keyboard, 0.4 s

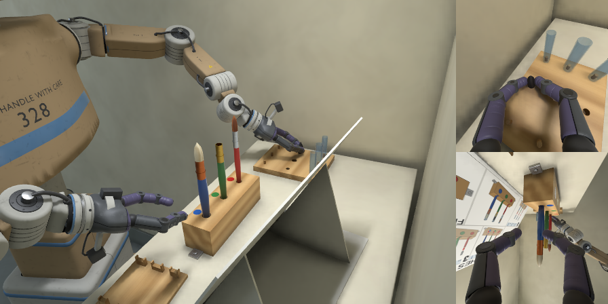R -130 372 496, 75 41 53, -58 0 82, 36, tips 0 -26 146, 0 26 147. L 175 472 895, 82 57 -1, -1 0 -100, 10, tips 0 12 147, 0 -14 148. Base. Camera 509, -3 47 88, 100 7 0

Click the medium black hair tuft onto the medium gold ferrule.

L> a9 r35 s4 e1 x10 thumb 0 -18 -12 index 0 23 -18
